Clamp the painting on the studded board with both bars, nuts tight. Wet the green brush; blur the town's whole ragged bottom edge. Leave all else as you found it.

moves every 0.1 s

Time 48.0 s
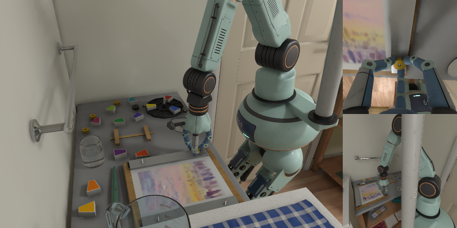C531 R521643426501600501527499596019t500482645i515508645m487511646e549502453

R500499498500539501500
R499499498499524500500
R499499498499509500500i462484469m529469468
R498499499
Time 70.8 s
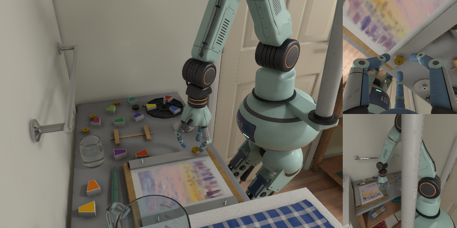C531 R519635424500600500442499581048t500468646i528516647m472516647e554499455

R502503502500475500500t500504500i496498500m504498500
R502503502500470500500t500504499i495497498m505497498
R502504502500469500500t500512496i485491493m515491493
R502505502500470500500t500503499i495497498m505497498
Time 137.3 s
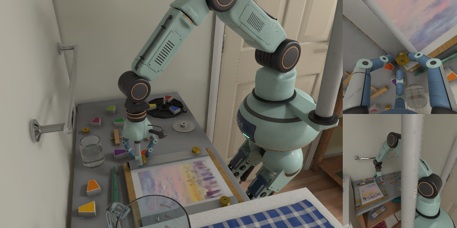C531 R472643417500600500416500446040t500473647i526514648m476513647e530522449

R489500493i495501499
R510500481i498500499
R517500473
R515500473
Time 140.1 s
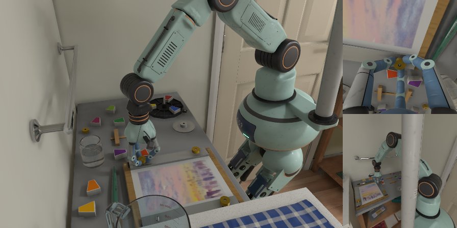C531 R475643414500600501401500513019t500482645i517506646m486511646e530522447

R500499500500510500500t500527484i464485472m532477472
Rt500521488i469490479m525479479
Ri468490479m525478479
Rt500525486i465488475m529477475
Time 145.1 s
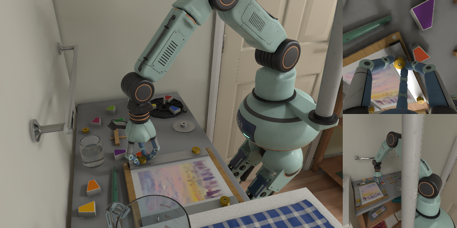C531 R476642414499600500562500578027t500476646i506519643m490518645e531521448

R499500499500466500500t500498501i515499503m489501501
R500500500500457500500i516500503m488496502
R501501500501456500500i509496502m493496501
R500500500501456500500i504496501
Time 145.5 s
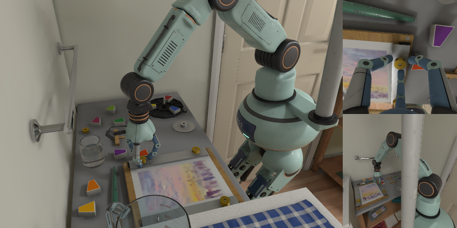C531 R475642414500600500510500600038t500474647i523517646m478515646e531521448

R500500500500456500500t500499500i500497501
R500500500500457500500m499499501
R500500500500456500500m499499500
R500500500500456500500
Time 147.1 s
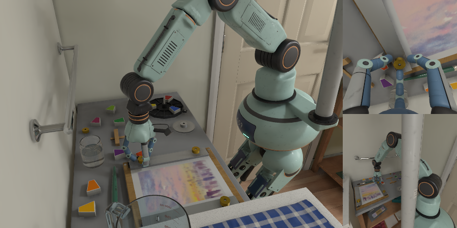C531 R475642414500600500443500418038t500473647i523514647m477513646e531521448

R500500500500491500500
hold
hold
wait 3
R500501500
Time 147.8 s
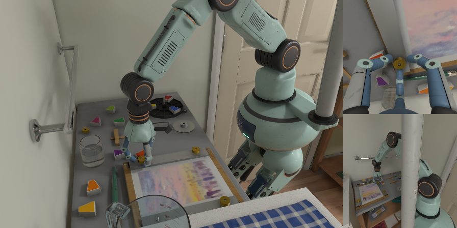C531 R475642414500600500450500413038t500473647i523514647m477513646e531521448

hold
hold
hold
Rt500506500i495497500m504498501
hold
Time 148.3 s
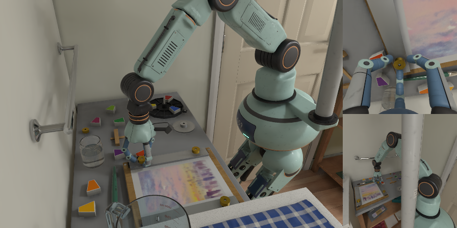C531 R475643414500600500450500413036t500474647i522513647m477513647e530521448

Rt500506500i495497500m504498500
R500500500500501500500t500506500i495497500m505497500
Rt500506500i495497500m505497500
R500500500500504500500t500500499i499499500m505497500
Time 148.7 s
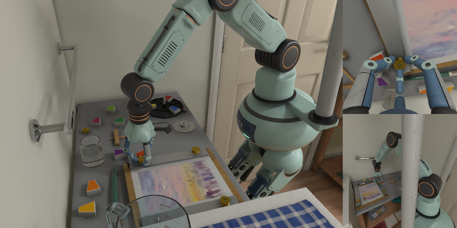C531 R475643414500600500449500414024t500481648i517511648m483510648e531521448

R499500500500520500500t500503499i497497499m502499499
R499500500500537500500t500516493i482489489m517490490
R500500500500545500500t500526486i470483479m527483480
R501500500500545500500t500526485i469485478m526480480
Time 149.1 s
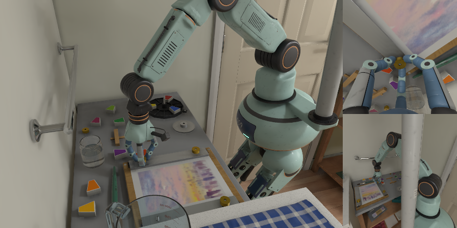C531 R475643414499600501416500446021t500481647i518506647m488513646e530521448

R501499499500529500500t500529483i464485474m525475478
Rt500531480i459487469m524471474
Rt500533478i457487466m527467470
Ri460489468m526466469
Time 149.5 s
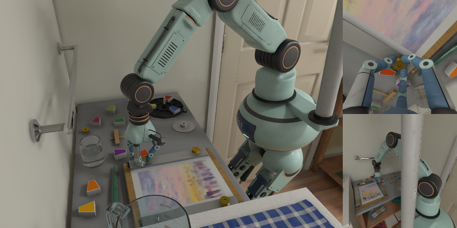C531 R475643414500600501405500469019t500482646i516503645m491516645e530521447

R500499501499502500500i460489469m526465469
R500499501499511500500t501533478i460490469m526464469
R500498501500520500500t501533478m525463468
R500498501500515500500t501533478i459492470m525462468
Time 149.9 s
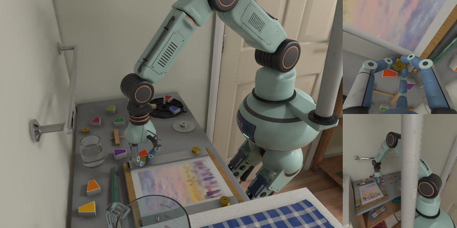C531 R475643414500600501401500486018t500483646i515501645m492517645e530521447

R499498501500506500500t501533478i460494471m523460468
Rt501532479i459496471m523458467
Rt501532479i459497471m522457467
Rt501525485i466495478m524465471
R500499501500498500500t500509496i489497495m510489494
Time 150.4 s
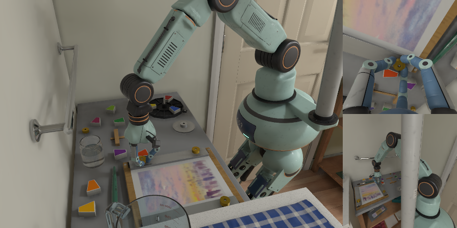C531 R475643414500600501401500488019t500482646i516501645m492517645e530522447

R500499501500494500500t500499500i501500500m499501500
R500499501500490500500t500497500i502502500m497501500
R500500500500486500500t500496500i503503500m495502500
R500500500500476500500t500492500i507508500m490501501
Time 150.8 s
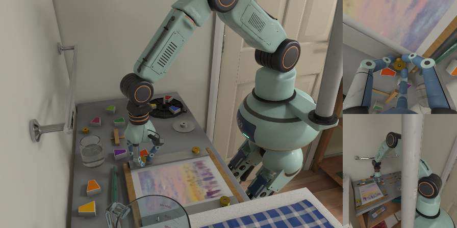C531 R475643414500600501405500469027t500478646i520503646m488520645e530522447

R500500500500465500500i506511500m488497501
R500500500500460500500t500497500i503508501m491495501
R500500500500459500500m495495501
R500500500500459500500i499502500
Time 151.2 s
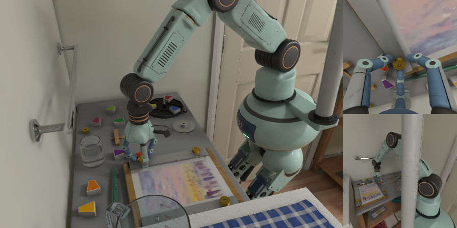C531 R475643414500600501439501421038t500473647i524512647m478514647e530522447

R500500500500459500500i499501500
R500500500500460500500
R500500500500462500500
R500500500500476500500
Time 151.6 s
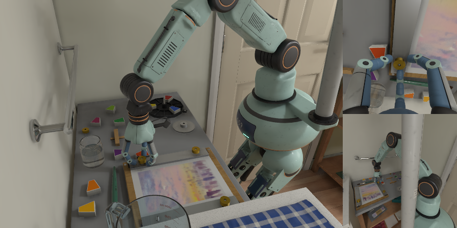C531 R475643414500600501491501400037t500473647i523513646m477514647e530522447

hold
R500500500500499500500
hold
Rt500505500i496498500m505497500
hold
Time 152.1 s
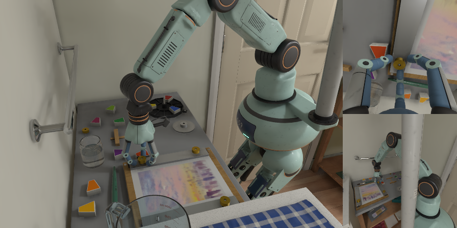C531 R475643414500600501494501400035t500475647i522513647m478513647e530522447

R500499501499501501500t500505500i496498500m505497500
Rt500505500i496498500m505496500
Rt500505500i496498500m505497500
Rt500500499i496497500m501499499
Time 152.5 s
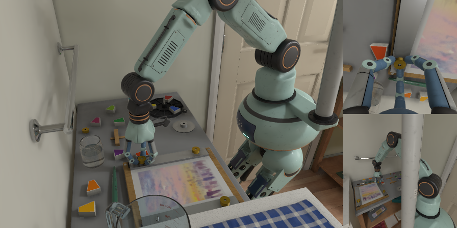C531 R475643414499600500493500400024t500480647i518510647m483511648e531521448

R500500499500501499500t500499500i498499500
Rt500514494i485491492m518489490
R500500500500501500500t500525488i474486483m529483481
R500500498500504500500t500526486i473485480m530482479
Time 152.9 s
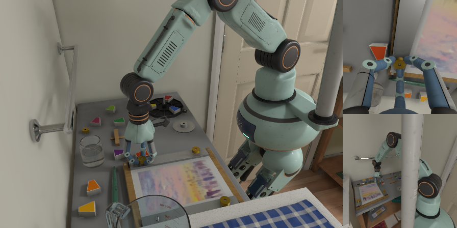C531 R475643414500600500492500400021t500480647i516509646m484510646e530521448

R500500496500510500500
R499500496500522500500t500528484i469483477m531480476
R499499496500530500500t500531481i466483473m533479473
R500499496500522500500t500533478i461483468m534477469
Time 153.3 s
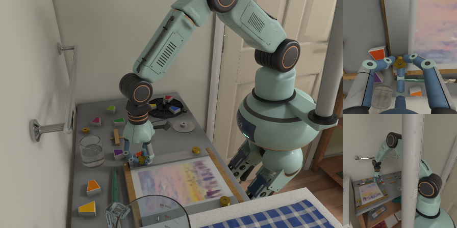C531 R475643414500600501465500406020t500480647i519504646m489510645e530522447

Ri459486467m531476470
R501499496t500534478m530475471
Ri458488468m530474471
R500499496499504500500
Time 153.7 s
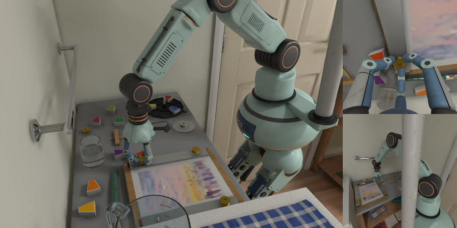C531 R475643414500600501458501409020t500480647i519504646m489511645e530522447

R500499496499517500500m529473470
R499500496500529500500
R498499496500522500500i459491469m529471470
R498499497499509501500t501533478i459494470m528469470
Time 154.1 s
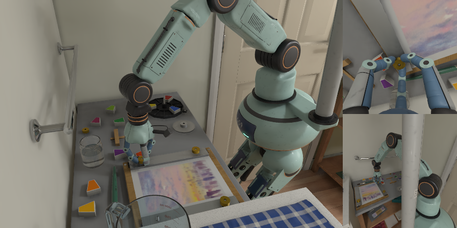C531 R475643414501600501434501425019t500481646i518500645m491513645e530522447

Rt501533478i458496470m526467470
hold
R498499496499503500500t501533478i458497470m526466469
R498499497499513500500t501533478i457498470m525465469
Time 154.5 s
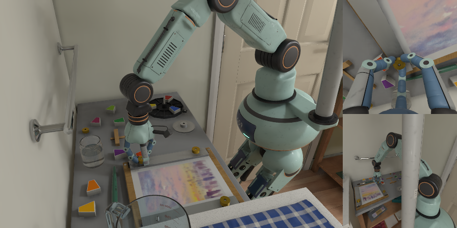C531 R475643414500600501433501426019t500481646i518500645m491513645e530522447

R498499497500521500500t501533478i457499470m525464469
R497499497500516500500t501533478m525463468
R497499497499507501500t502533478i457502471m523461468
Rt502533478i456503471m522459468
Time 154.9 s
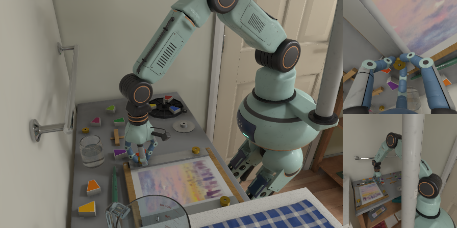C531 R475643414500600501420501440019t500481646i518498644m493514645e530522447

Rt502533478i456505471m521458468
R497499496499504500500t502533478i455505471
R497499497499510500500t502533478i455506471
R497499497499515500500t502533478i454507471
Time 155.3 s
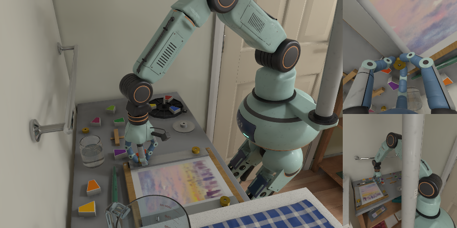C531 R475643414500600501418501442019t500481646i518498644m493515645e530522447

R497498496499512501500t503533478
R497498496t503533478i453508470m518457468
Rt503533478
Rt503533478
Rt502526485i458502474m520464473
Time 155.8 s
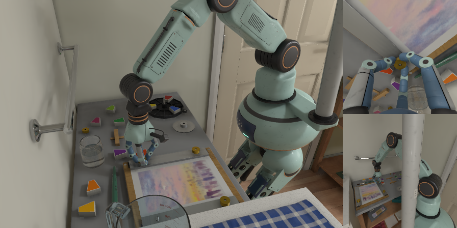C531 R475643414500600501413501452020t500482646i519496644m496516644e530522447

R499498496499500500500t501509496i484501494m509486493
R501498497499496500500t500499500i501500500m499501500
R502499498500492501500t500497500i503502500m497501500
R502499498500487501500t500496500i504503500m496502500
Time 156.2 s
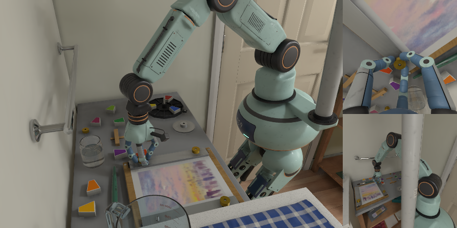C531 R475643414500600501416500445025t500479646i521496644m494518645e530522447

R501499499500478500500t500493500i505511502m486500501
R500500500500470500500t500493500i502512502m485500501
R500500500499466500500t500498500i500511502m486497501
R500500500500465500500i499507501m494497501
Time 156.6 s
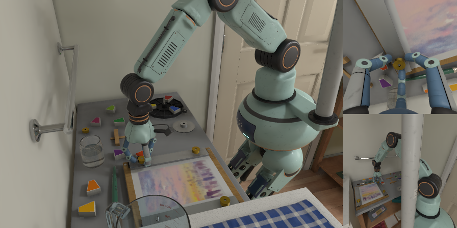C531 R475643414500600501440500420037t500472646i524507646m481517646e530521447

R500500500500465500500m498497501
R500500500500465500500i500503500
R500500500500465500500
R500500500500468500500m500499500
